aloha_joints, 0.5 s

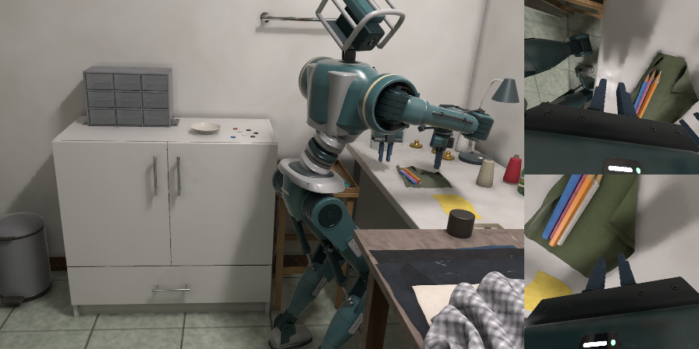R joints 77 12 -89 81 78 -86 -63, 473 -5 819, 0 0 -100, 75 67 0, 22. L joints 76 38 -95 130 -108 86 -14, 299 102 826, 0 -1 -100, 95 -30 0, 19. Torso joints 347. Base. Camera -842 -1400 1416, 36 87 -35, 93 -37 4
[1.318, 0.662, -1.661, 2.275, -1.880, 1.506, -0.248, 0.18, 1.341, 0.218, -1.560, 1.419, 1.354, -1.503, -1.091, 0.20, 0.347, 0.000, 0.000, 0.000]

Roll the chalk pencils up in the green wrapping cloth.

[1.319, 0.793, -1.665, 2.292, -1.882, 1.478, -0.359, 0.18, 1.339, 0.131, -1.579, 1.375, 1.352, -1.486, -1.426, 0.20, 0.347, 0.000, 0.000, 0.000]
